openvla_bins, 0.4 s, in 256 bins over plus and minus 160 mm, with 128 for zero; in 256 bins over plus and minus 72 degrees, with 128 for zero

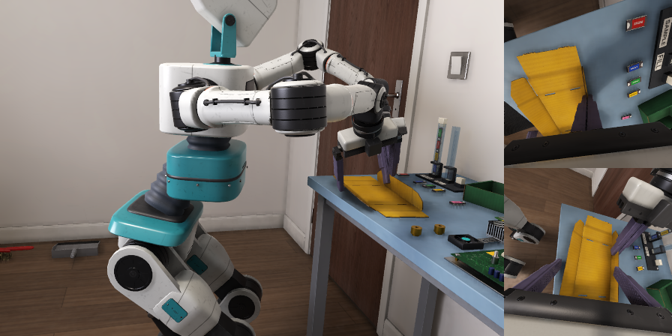R 292 25 1117, 17 68 71, 96 -28 4, 128. L 377 31 1208, 11 98 -13, 99 -10 9, 1. Base. Camera 328, 5 -97 -24

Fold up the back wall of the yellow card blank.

152 128 131 128 128 128 254 128 128 128 128 128 128 0 128 128 128
